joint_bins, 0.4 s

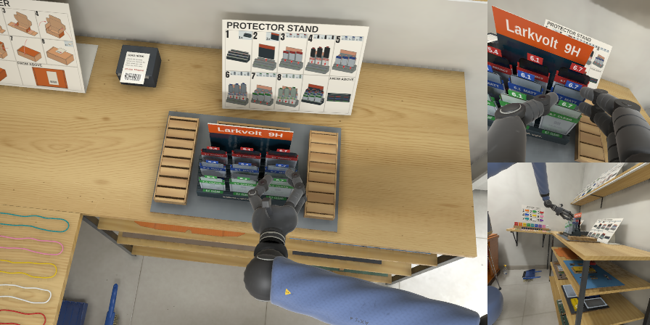R joints 127 26 -123 117 -68 -43 -101, 905 -134 1063, 90 -13 -42, -1 -96 27, 38, tips 0 -31 177, 15 29 178, -15 30 178. Torso joints 534. Base. Camera 518 -47 2200, 36 0 -93, 1 -100 0

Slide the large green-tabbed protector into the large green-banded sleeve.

146 126 133 146 110 142 150 119 128 116 128 128 140 129 128 140 128 128 128 128 128
